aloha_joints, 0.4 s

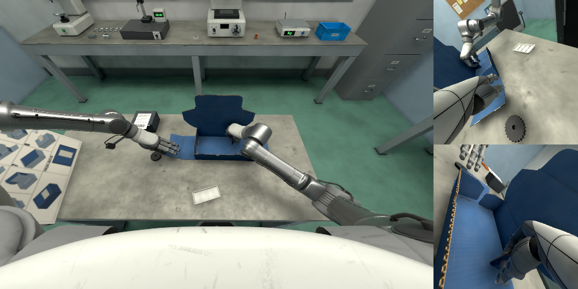R joints 20 29 -45 111 18 -57 8, 591 -83 35, 26 -2 -97, 65 74 16, 0, tips 17 33 121, 21 47 120, 7 48 67, -11 47 60. L joints 70 76 -102 118 103 -30 -51, 484 305 64, 0 11 -99, -1 99 11, 39, tips 30 -105 101, 29 -155 104, 5 -165 110, -19 -157 105. Torso joints 790. Base. Head 0 56. Camera 126 1 676, 56 0 -83, 0 -100 0
[1.215, 1.335, -1.779, 2.065, 1.794, -0.528, -0.884, 0.38, 0.030, -0.105, 0.101, 0.029, -0.155, 0.104, 0.005, -0.165, 0.110, -0.019, -0.157, 0.105, 0.348, 0.504, -0.784, 1.931, 0.307, -0.989, 0.131, 0.00, 0.017, 0.033, 0.121, 0.021, 0.047, 0.120, 0.007, 0.048, 0.067, -0.011, 0.047, 0.060, 0.790, 0.000, 0.000, 0.000, 0.001, 0.978]

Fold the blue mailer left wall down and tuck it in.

[1.085, 1.270, -1.553, 1.655, 2.180, -0.801, -1.396, 0.38, 0.031, -0.104, 0.101, 0.030, -0.155, 0.104, 0.004, -0.166, 0.110, -0.019, -0.157, 0.105, 0.328, 0.500, -0.789, 1.894, 0.299, -0.940, 0.117, 0.00, 0.019, 0.060, 0.109, 0.026, 0.026, 0.101, 0.007, 0.048, 0.067, -0.011, 0.047, 0.060, 0.789, 0.000, 0.000, 0.000, 0.000, 0.977]
